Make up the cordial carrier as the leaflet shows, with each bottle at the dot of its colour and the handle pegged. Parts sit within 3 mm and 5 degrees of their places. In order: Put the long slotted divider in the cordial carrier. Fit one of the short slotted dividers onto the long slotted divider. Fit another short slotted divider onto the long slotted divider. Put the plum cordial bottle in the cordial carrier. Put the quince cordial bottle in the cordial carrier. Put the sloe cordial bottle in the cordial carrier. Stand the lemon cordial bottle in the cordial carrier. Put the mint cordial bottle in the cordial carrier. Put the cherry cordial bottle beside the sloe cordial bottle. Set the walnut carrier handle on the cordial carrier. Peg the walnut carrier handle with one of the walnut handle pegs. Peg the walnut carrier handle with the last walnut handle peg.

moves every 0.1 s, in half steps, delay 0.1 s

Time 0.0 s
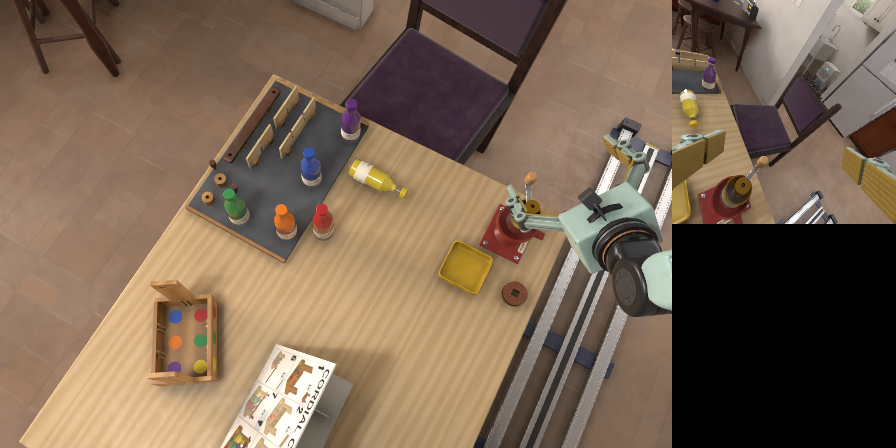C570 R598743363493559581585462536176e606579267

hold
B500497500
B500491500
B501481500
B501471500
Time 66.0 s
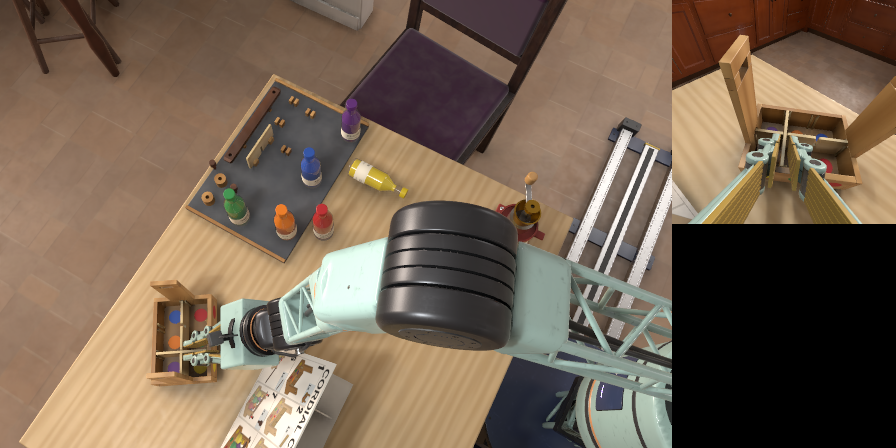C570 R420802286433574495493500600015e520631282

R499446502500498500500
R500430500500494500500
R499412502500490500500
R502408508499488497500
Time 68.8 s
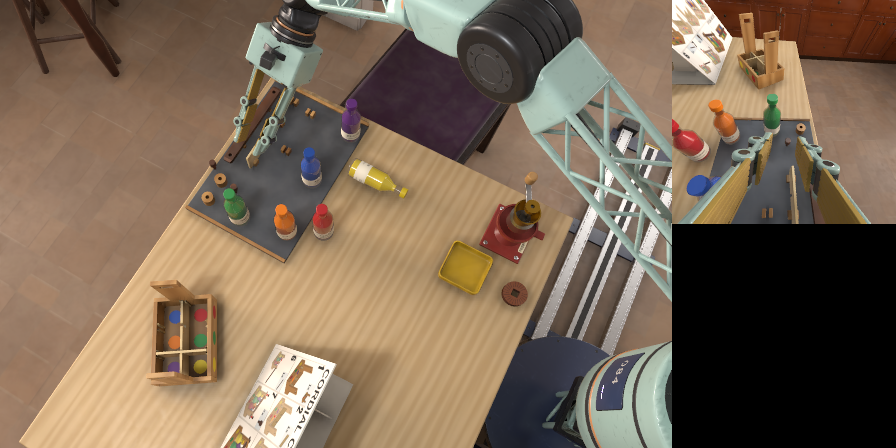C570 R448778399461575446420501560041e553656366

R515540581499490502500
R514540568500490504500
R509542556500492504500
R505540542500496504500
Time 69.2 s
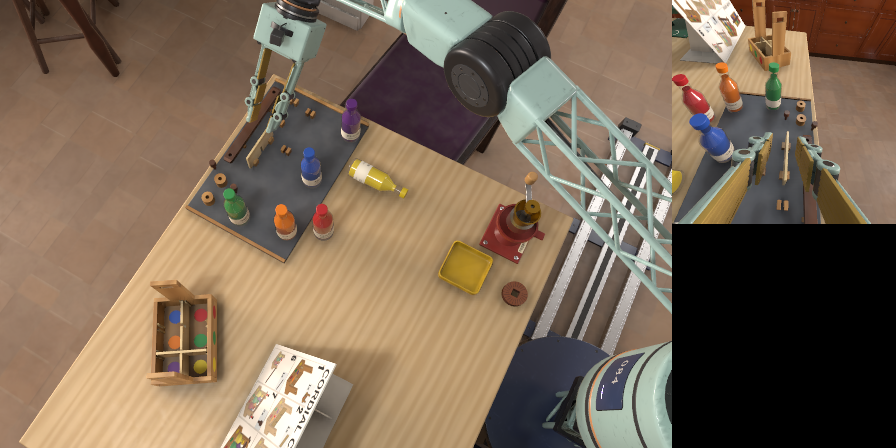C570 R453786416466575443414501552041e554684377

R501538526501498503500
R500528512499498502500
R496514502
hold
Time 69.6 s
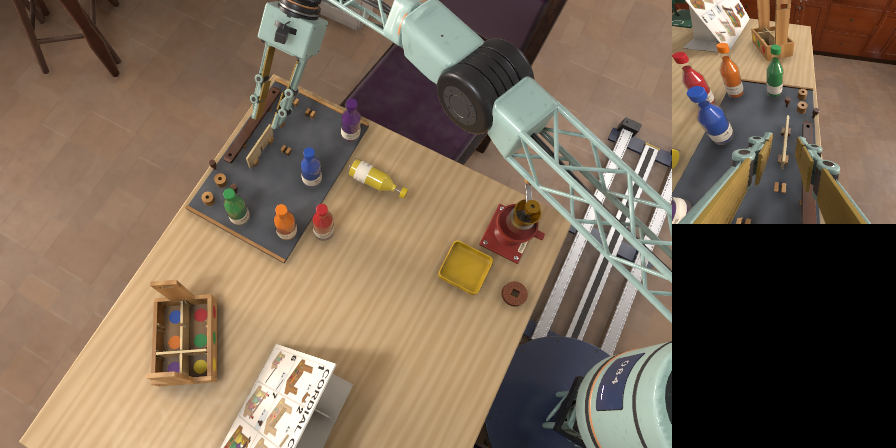C570 R454793421468575442413501549041e555704381

R497498498
hold
R497504498499500502480
R491514495
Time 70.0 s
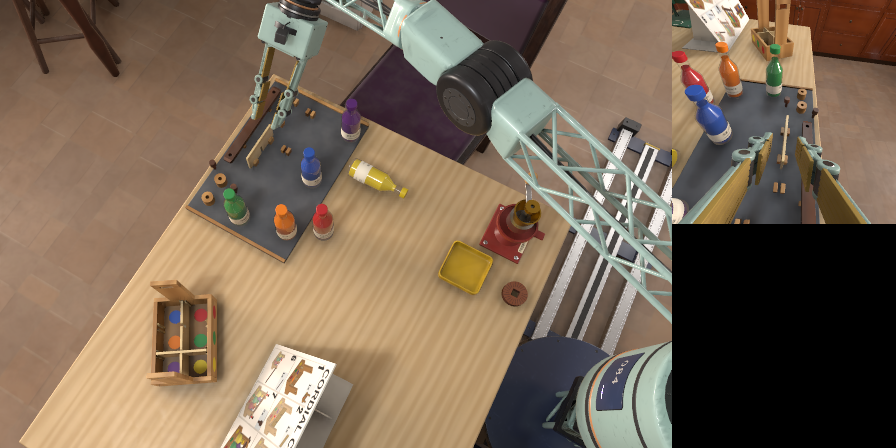C570 R454793421467575442413500550041e555705381

R488530493
R486538487499500502500
R488538488
R492534491
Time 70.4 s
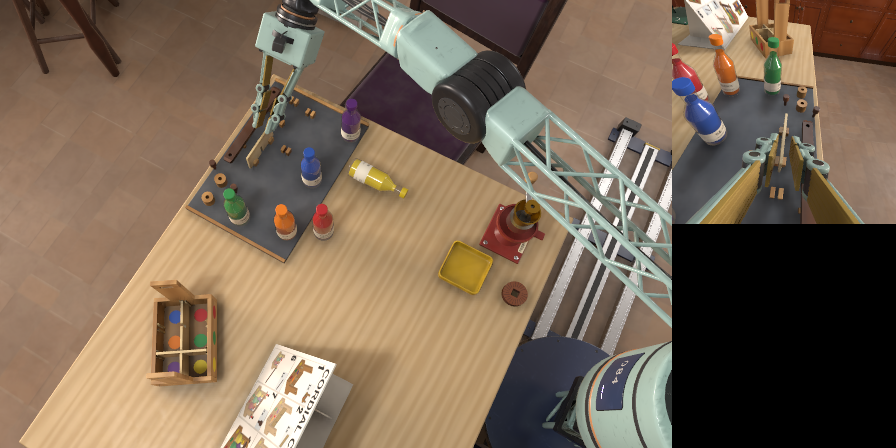C570 R451799419467574442413500549021e554711380

R495526493
R497516494
R497512498
R497508498
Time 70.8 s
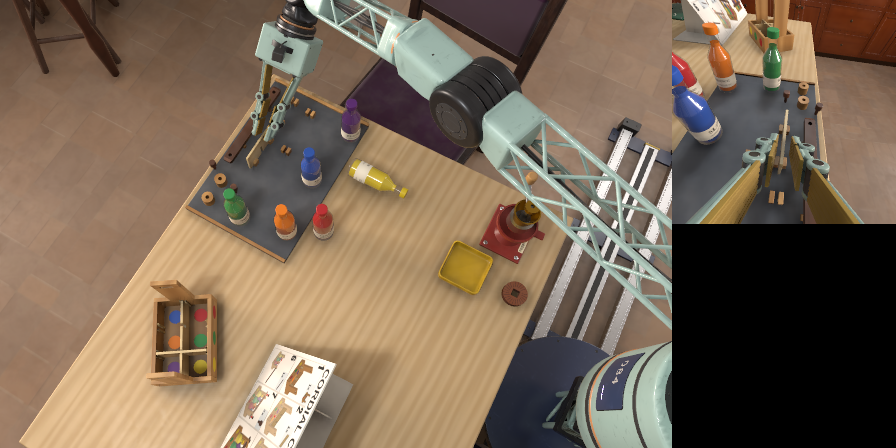C570 R450804417466574441413500549021e554714380

hold
hold
R500500500500500500479
hold
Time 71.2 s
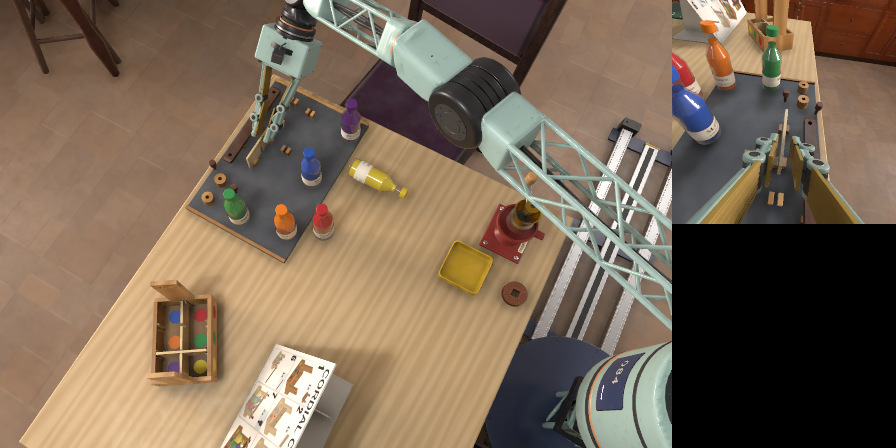C570 R450805417466574442413500550021e553715380

hold
hold
hold
hold
hold
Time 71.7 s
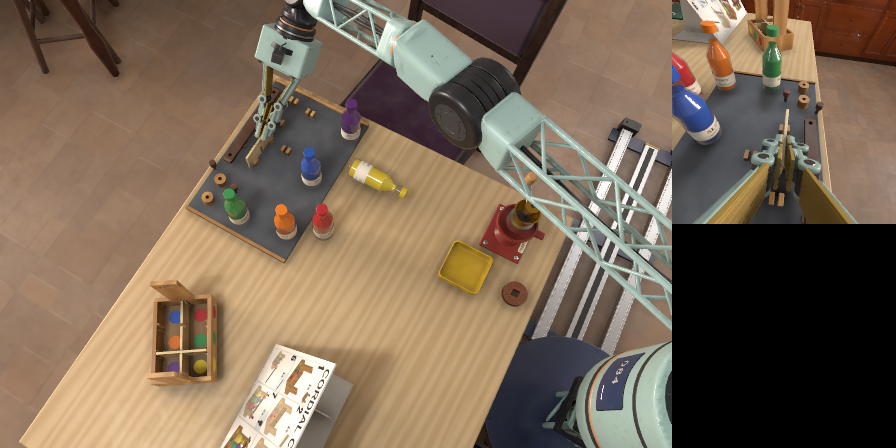C570 R450805417467574441413500550004e553715380

hold
R499484502
R499466502
R499452502
R500446500502502501500
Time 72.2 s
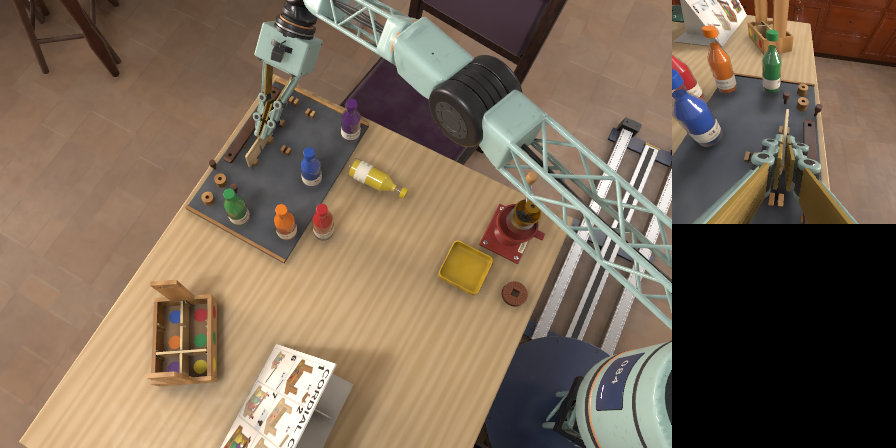C570 R450802417466574441413500550004e553712380

R502440492500506500500
R504428486501508498500
R503426479502508497500
R503426467502510497500
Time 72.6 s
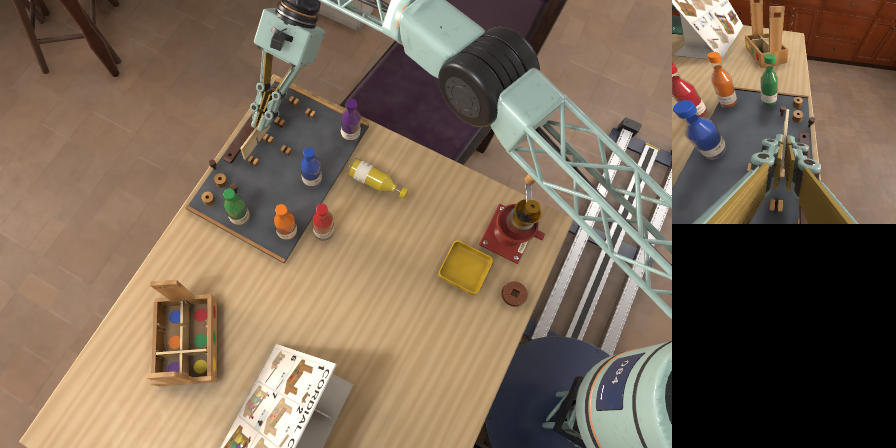C570 R450789416463573442415499553004e554691379

R502430457501510498500
R503432446502510497500
R501436436502512497500
R500442424502514497500
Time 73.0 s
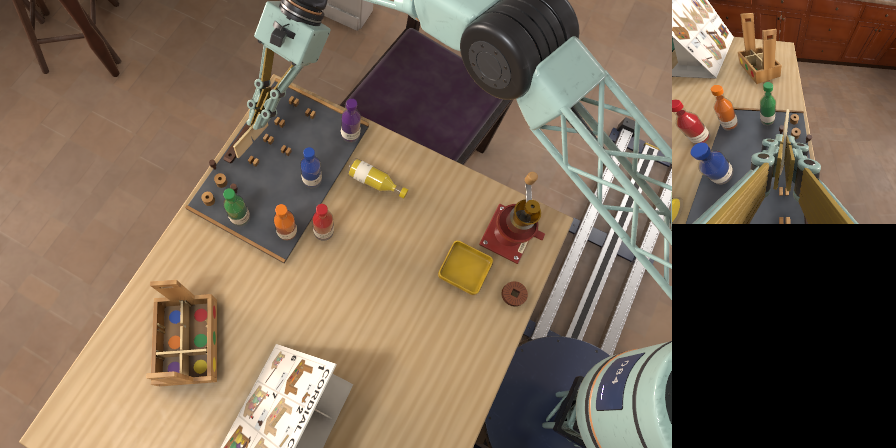C570 R451774407458573446421499561004e557662372

R501446415499516497500
R501452408499516497500
R498460404499516497500
R497468401499516497500
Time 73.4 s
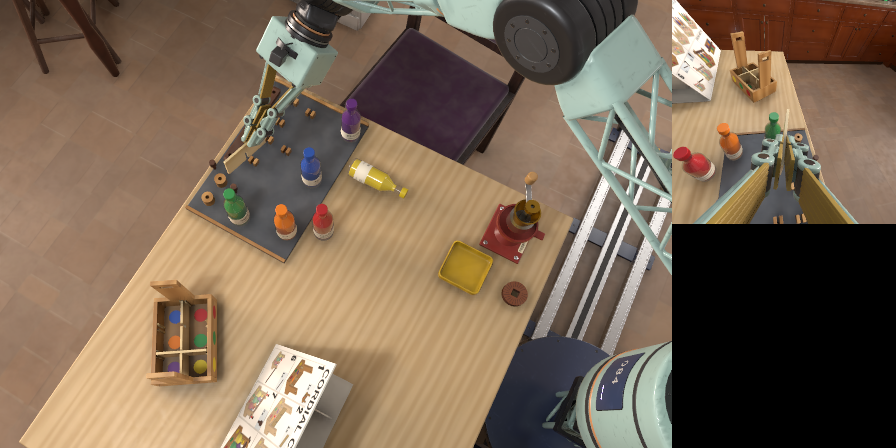C570 R451763389451573453430498571004e560634359

R497474399498516496500
R495480398498518496500
R493486396499518497500
R491492395499518497500
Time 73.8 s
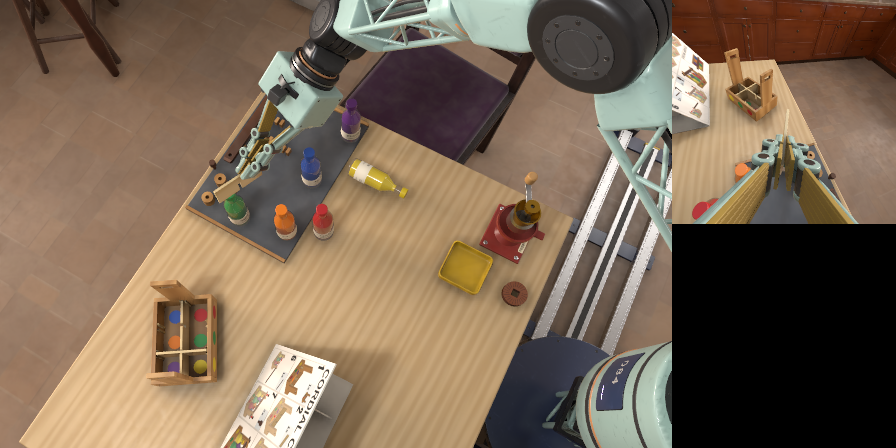C570 R450757367445573460441499581004e561615343

R490496397498520499500
R489502396498520499500
R487506395499520497500
R483510398501518498500
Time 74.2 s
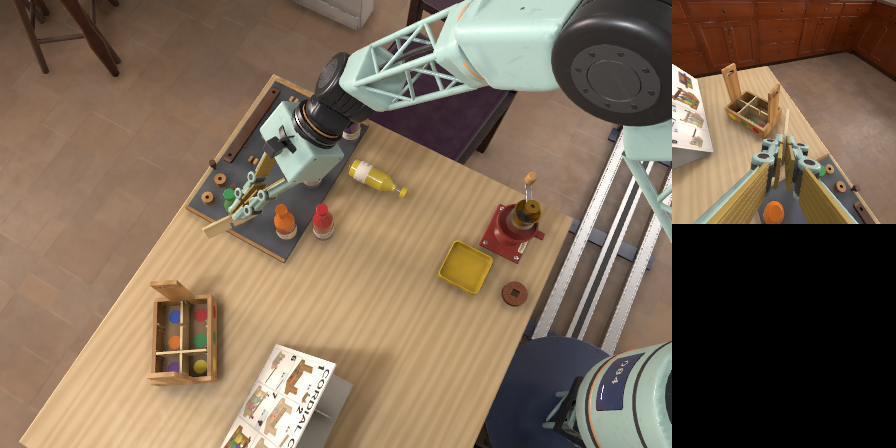C570 R448757345439573469454499589004e560603327

R481516398500518500500
R477522401498518499500
R474530406498518499500
R468538412500518500500
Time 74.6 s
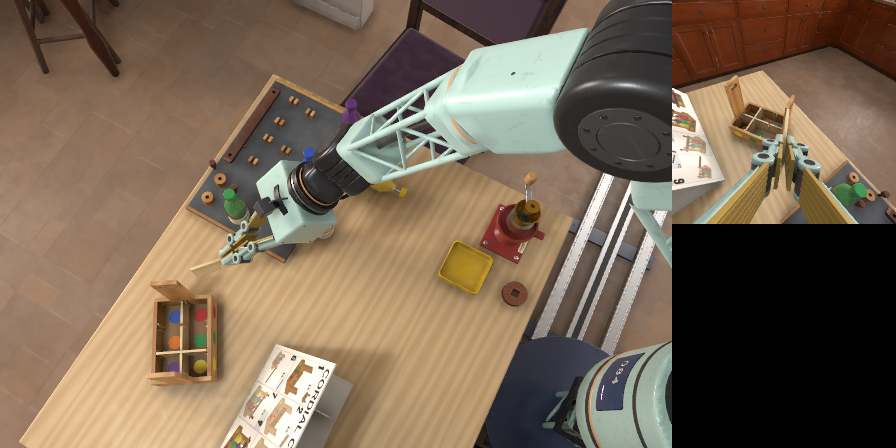C570 R444760323436573478468500595004e555599311

R461542420502518501500
R452552431500516500500
R442560445500516500500
R437564465502514501500
